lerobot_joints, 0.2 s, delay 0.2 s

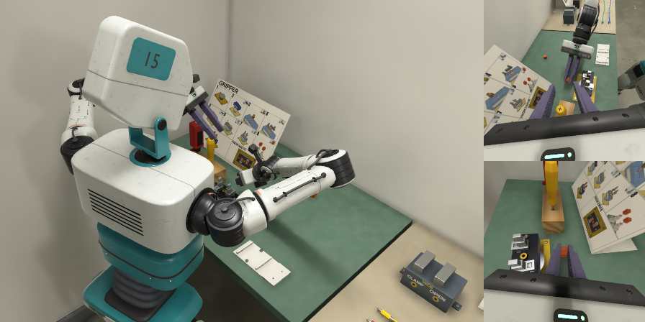R joints 106 33 -130 106 -105 12 24, 517 -13 82, 35 62 -70, 87 -49 0, 16. L joints 99 49 -91 89 -51 65 -51, 522 102 250, 6 -70 -71, -100 -8 0, 48. Torso joints 402. Base. Camera -569 -617 1068, 71 39 -59, 51 -86 4
{"right_j1.pos": 105.7, "right_j2.pos": 33.4, "right_j3.pos": -129.9, "right_j4.pos": 106.4, "right_j5.pos": -104.8, "right_j6.pos": 12.1, "right_j7.pos": 23.7, "right_grip.pos": 12, "left_j1.pos": 99.2, "left_j2.pos": 48.7, "left_j3.pos": -91.1, "left_j4.pos": 88.7, "left_j5.pos": -50.8, "left_j6.pos": 65.2, "left_j7.pos": -50.8, "left_grip.pos": 37, "t1.pos": 402.2, "forward.pos": 0.0, "left.pos": 0.0, "turn_left.pos": 0.0}

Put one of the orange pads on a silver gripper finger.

{"right_j1.pos": 98.0, "right_j2.pos": 38.2, "right_j3.pos": -118.0, "right_j4.pos": 111.7, "right_j5.pos": -124.8, "right_j6.pos": 25.4, "right_j7.pos": 42.7, "right_grip.pos": 0, "left_j1.pos": 99.2, "left_j2.pos": 48.6, "left_j3.pos": -91.1, "left_j4.pos": 88.7, "left_j5.pos": -50.8, "left_j6.pos": 65.2, "left_j7.pos": -50.7, "left_grip.pos": 37, "t1.pos": 402.4, "forward.pos": -0.2, "left.pos": 0.0, "turn_left.pos": 0.0}
